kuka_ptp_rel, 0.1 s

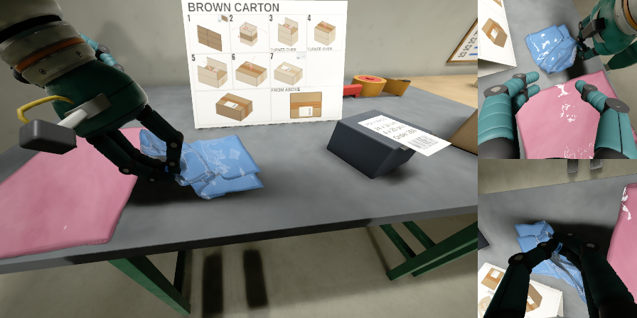R joints 99 4 -87 71 88 -97 -4, 388 73 58, 0 -38 -93, 0 93 -38, 0, tips 0 -6 145, 12 1 147, -12 4 146. L joints 64 53 -38 76 108 -93 12, 500 182 146, -22 -60 -77, -94 34 0, 56, tips 0 37 146, 12 -36 146, -12 -36 146. Torso joints 474. Base. Head -7 40. Camera 192 -10 235, 76 -9 -65, -12 -99 0

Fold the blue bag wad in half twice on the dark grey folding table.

R: PTP_REL {A1 -0.06, A2 -0.91, A3 -0.14, A4 -1.11, A5 -0.04, A6 -0.09, A7 -0.22}
L: GRIP(56.1)
